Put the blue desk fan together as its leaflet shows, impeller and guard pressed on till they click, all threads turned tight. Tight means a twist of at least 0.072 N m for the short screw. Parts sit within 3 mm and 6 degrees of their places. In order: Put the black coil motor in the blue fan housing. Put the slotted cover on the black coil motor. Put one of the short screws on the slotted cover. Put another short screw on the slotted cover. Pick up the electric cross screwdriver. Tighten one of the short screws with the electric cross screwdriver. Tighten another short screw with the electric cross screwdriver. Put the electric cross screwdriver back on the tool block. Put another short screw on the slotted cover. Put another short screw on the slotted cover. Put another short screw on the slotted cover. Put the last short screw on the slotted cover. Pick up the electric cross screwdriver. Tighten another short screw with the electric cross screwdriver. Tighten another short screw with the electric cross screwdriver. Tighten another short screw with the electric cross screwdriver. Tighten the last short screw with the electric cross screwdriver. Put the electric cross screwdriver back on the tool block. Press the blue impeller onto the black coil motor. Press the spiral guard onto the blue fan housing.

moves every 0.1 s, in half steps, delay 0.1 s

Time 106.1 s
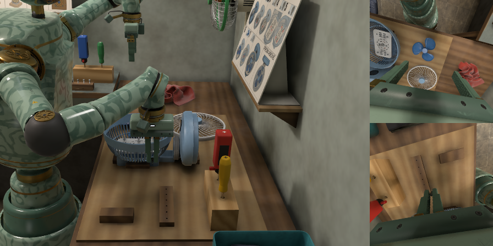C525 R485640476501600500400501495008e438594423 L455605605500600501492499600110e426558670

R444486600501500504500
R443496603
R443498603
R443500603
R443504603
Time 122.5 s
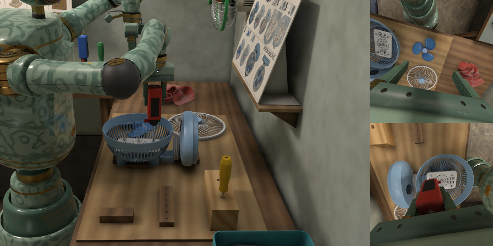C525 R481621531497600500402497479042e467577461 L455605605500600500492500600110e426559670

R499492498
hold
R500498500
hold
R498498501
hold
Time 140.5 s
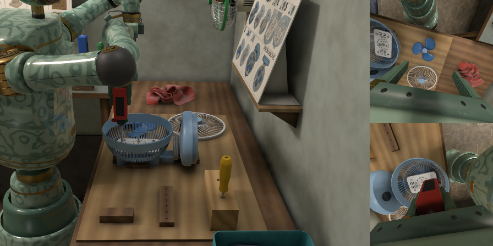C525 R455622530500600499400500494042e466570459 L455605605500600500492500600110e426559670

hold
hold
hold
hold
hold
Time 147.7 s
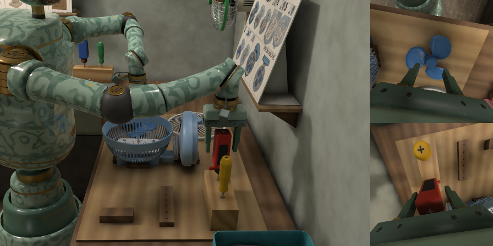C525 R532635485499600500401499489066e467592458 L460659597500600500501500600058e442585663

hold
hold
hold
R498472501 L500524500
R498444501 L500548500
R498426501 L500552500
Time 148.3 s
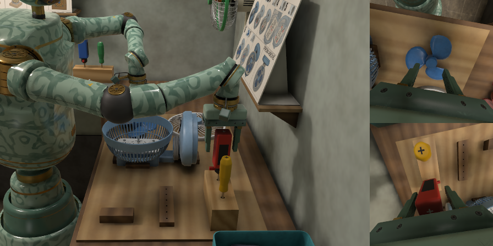C525 R532633485499600500401499489066e467591458 L460661596500600501501499600058e442586663

R498422501 L498542501497500499500
R497416499 L497524499
R492416501
R461434498
R429462496
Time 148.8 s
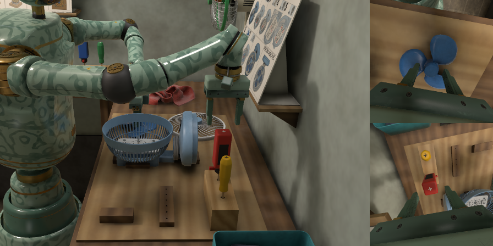C525 R532614485500600500401499489066e467578460 L460670597500600500501500600058e442591663

R415488492
R418504495
R436514498
R453516498
R475512500
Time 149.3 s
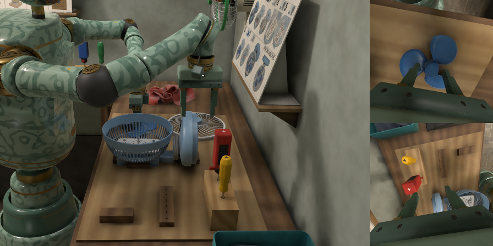C525 R513609484500600499401500488066e458576443 L460670596500600499501501600058e442591663

R489504499
hold
hold
L500500500500500500460
L500500500500500500460
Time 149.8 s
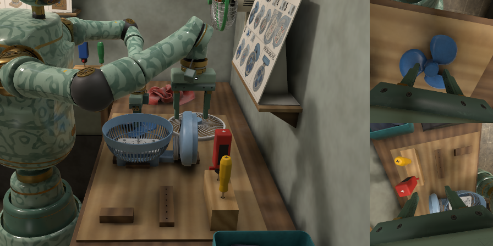C525 R510610484499600499401499489066e456577441 L460670596500600500501500600057e442591663

L500500500500500500460
L498500501500500500490
L498500501500500500490
L498500501500500500490
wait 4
L500472500
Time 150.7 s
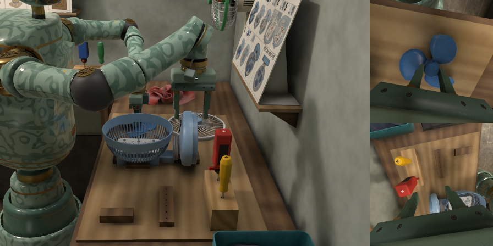C525 R510610484499600499401499489066e456577441 L460670597500600500501500600035e442591663

L500442500
L500416500500498500500
L497402499500496500500
L499396496
L500398487503496501500
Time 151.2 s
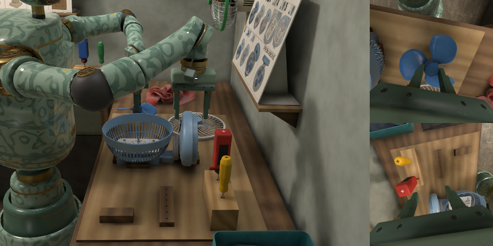C525 R510610484499600499401499489066e456577441 L460654596501600499499501600035e441582664

L503408465503494501500
L506424439500492500500
L509450417498492501500
R500500500 L508474403498492501500
L510490396500492500500
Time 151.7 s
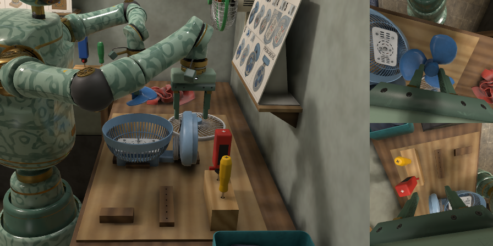C525 R510610484499600499401499489066e456577441 L462632585500600500494500600035e447571655

L510498396499492498500
L510500394497492499500
L510500396497492499500
L510502396497492499500
L511508398497492499500
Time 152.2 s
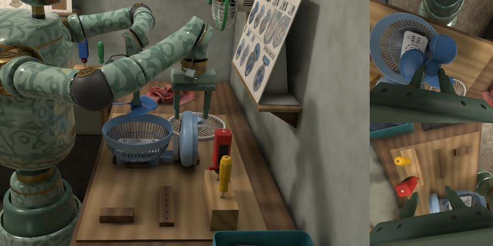C525 R510610484499600499401499489066e457577441 L465631554500600500485500599035e460570628

L509522411497492499500
L506538433497494499500
L503546463498496501500
L503544489
L502528499
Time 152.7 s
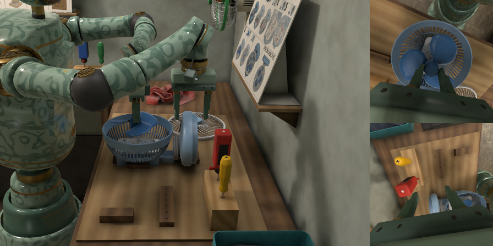C525 R510610484499600499401499489066e457577441 L467639537500600500480500598035e464575609

L501510502499500498500
hold
hold
hold
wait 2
L503508503503500501500
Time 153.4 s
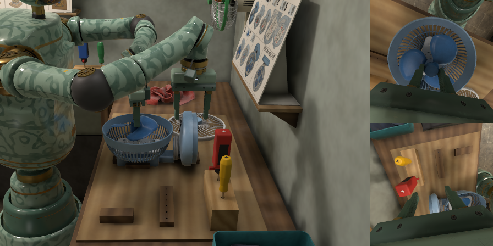C525 R510610484499600499401499489066e457577441 L467642537500600499480501598035e464577609

L506518504
L506522504
L503520503
L501520502
L500518500
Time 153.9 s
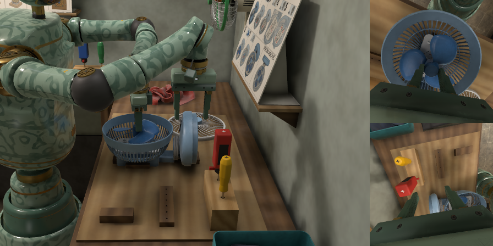C525 R510610484499600499401499489066e457577441 L468647538500600501480499598035e464579608

hold
L498502501
hold
hold
L500508500
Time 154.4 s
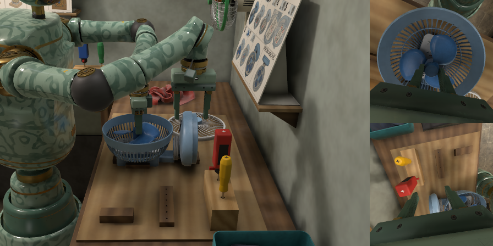C525 R510610484499600499401499489066e457577441 L468649538500600501480499598035e464581608

L498518501
L498522501
L500518500
L500514500
L500520500500500500500
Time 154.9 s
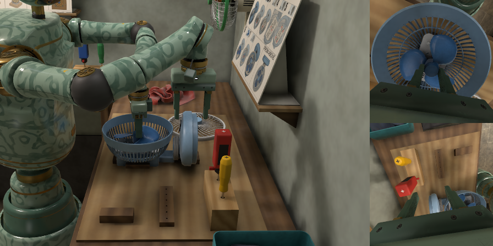C525 R510610484499600499401499489066e457577441 L468652538500600501480499598035e464583608

L500526500
L498532501
hold
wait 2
L498522501
L498512501
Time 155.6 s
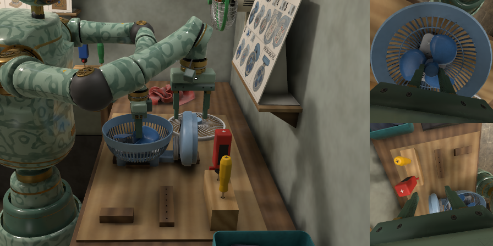C525 R509610484499600499401499488066e457577441 L469652538500600501480499598035e464583608

L498502501
L498494501
L498492501
hold
hold
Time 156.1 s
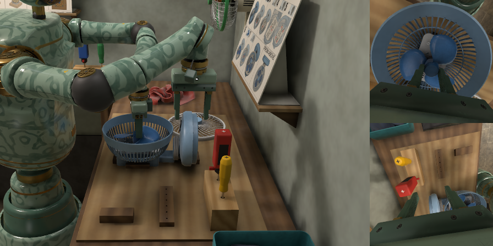C525 R510610484499600499401499489066e457577441 L469652538500600501480499598035e465583608

L497494499
L497496499
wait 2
L498498501500500500537
Le500508500
Re500508500 L498498501
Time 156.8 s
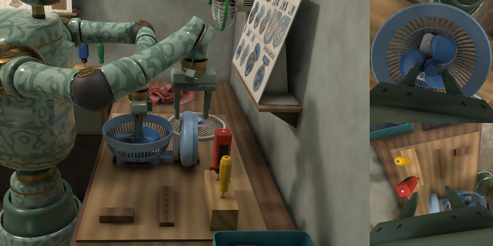C525 R510610484499600499401499489066e457577441 L469652538500600501480499598070e464583608

hold
hold
hold
hold
L498476501
L501452504
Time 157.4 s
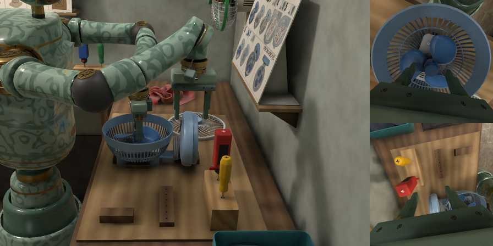C525 R510610484499600499401499489066e457578441 L468652538500600501480499598072e464583608

L514438518
L529440539
L546460563
L557482580
L564494587
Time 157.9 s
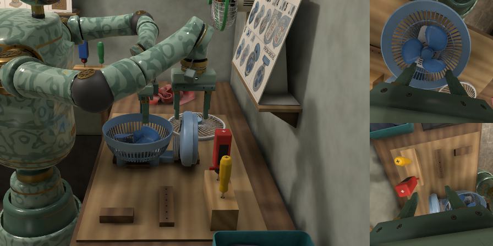C525 R510610484499600499401499488066e457577441 L474639546500600501480499598072e463574616

L566498586
L564500587
L564500588499500498500
L564504588
L566508586
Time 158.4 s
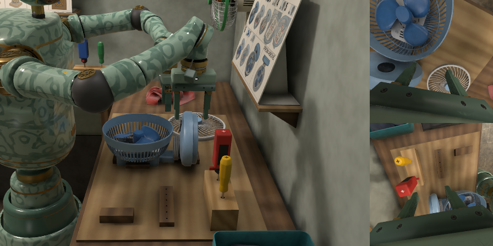C525 R510610484499600499401499489066e457577441 L490638567499600500480499598072e459573633

L563518585
L563530583
L559542578
L555552573
L549558566
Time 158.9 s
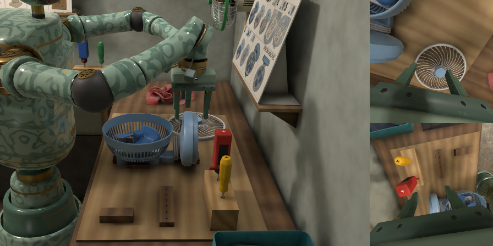C525 R510610484499600499401499489066e457577441 L507643590499600500480500598072e457577640

L544558559
L536548547
L526534534
L512518517
hold
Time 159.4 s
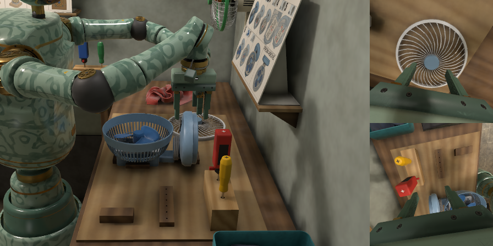C525 R510610484499600499401499489066e457577441 L519657606499600500480500598072e458585640

hold
hold
hold
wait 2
L497522497
L496546493
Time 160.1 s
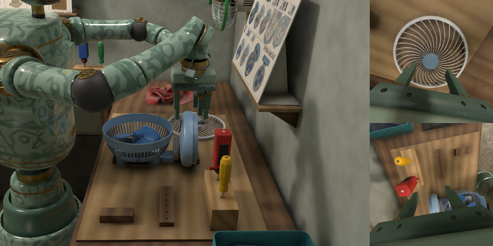C525 R510610484499600499401499489066e457577441 L520659607500600500480500598072e458586640

L494552494
L497542497499500498500
L497524499
hold
hold
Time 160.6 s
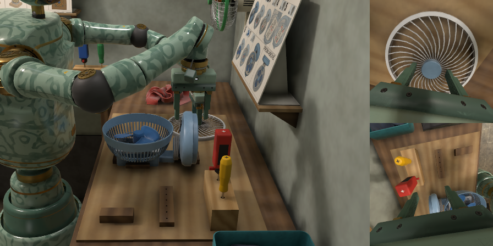C525 R510610484499600499401499488066e457577441 L519669606500600500480500598072e458592638

hold
L500498500500500500460
L500498500500500500460
L498498501500500500460
L498498501500498500490
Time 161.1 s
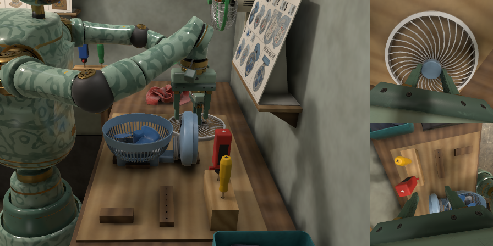C525 R510610484499600499401499489066e457577441 L519669606500600500480500598047e458592638

L498498501500498500490
L500498500500500500490
hold
hold
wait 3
L498470501
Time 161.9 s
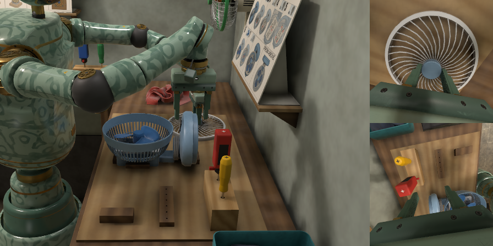C525 R510610484499600499401499489066e457577441 L519669606500600500480500598047e458592638

L498440501
L498412501
L498398501e495450512
L498392501
L498392501
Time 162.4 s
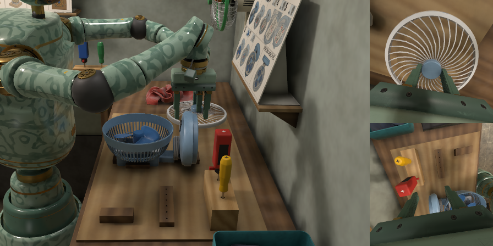C525 R510610484499600499401499489066e457577441 L519656606501600500479500598047e457583641

L498390501
L496392495
L486396483
L475406468
L460430448
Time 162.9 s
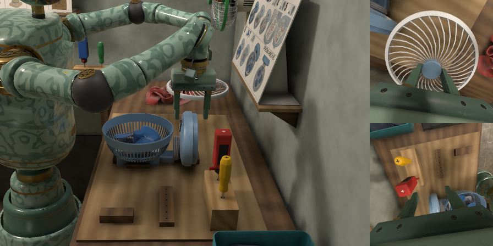C525 R510610484499600499401499489066e457577441 L518624605500600500479500598047e455567641

L446452429
L438476419
L435492416
L434498414
L434498412
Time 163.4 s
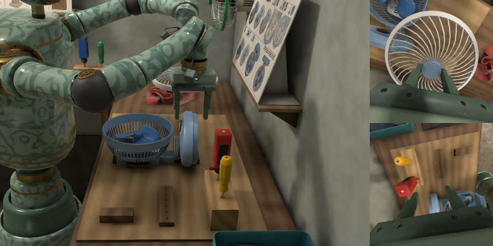C525 R510610484499600499401499489066e457578441 L504613586501600500479500598047e454559638

L434500412
L434500414
L434500414
L434500414
L434500414
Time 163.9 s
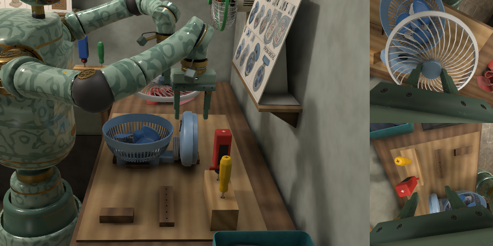C525 R510610484499600499401499489066e457577441 L487613563501600500479500598047e457558629

L434502414
L437514417e515518436
L442532424e516526438
L461558450e514538460
L482574478e513546483
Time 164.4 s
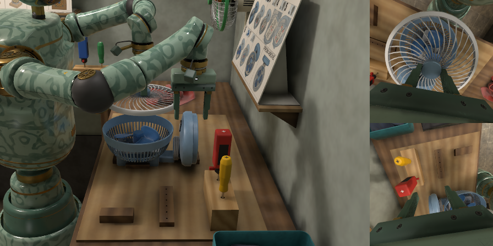C525 R510610484499600499401499489066e457578441 L471617541501600501479500598047e460561612

L494570496
L497552499
L498528501
hold
hold
